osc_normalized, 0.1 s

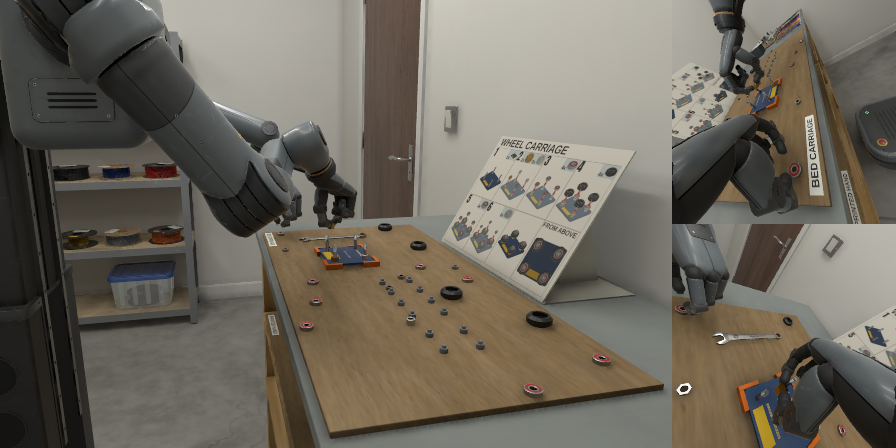R 446 232 975, 0 0 -100, 77 64 0, 3, tips 17 32 107, 25 57 109, 6 45 64, -13 42 57. L 349 437 934, 0 0 -100, -47 88 0, 15, tips 17 -25 107, 26 -67 109, 6 -44 74, -13 -41 66. Base. Camera 243 -835 1243, 19 95 -23, 98 -19 0

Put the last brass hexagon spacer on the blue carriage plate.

[0.000, 0.000, 0.000, 0.000, 0.000, 0.000, 1.00, 0.000, 0.000, 0.000, 0.000, 0.000, 0.000, 0.000, 0.000, 0.000, 0.000, 0.000, 0.000, 0.000, 0.000, 0.000, 0.000, 0.000, 0.000, 0.69, 0.000, 0.000, 0.000, 0.000, 0.000, 0.000, 0.000, 0.000, 0.000, 0.000, 0.000, 0.000, 0.000, 0.000, 0.000]
